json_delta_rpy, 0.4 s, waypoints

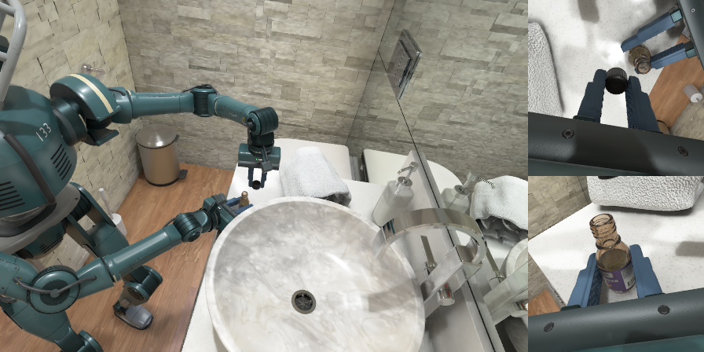R 450 356 891, 29 92 -26, 95 -30 -1, 31. L 472 378 978, 1 -1 -100, -90 -44 0, 23. Camera 749 -205 1608, -29 67 -68, 87 48 9

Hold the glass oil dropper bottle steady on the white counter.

{"right": {"position": {"x": 0.3, "y": 0.2, "z": -1.0}, "rotation": {"roll": -0.2, "pitch": 0.0, "yaw": 0.1}, "grip": 0.00}, "left": {"position": {"x": 31.9, "y": 31.6, "z": -48.0}, "rotation": {"roll": 0.6, "pitch": -0.2, "yaw": -32.7}, "grip": 0.00}}
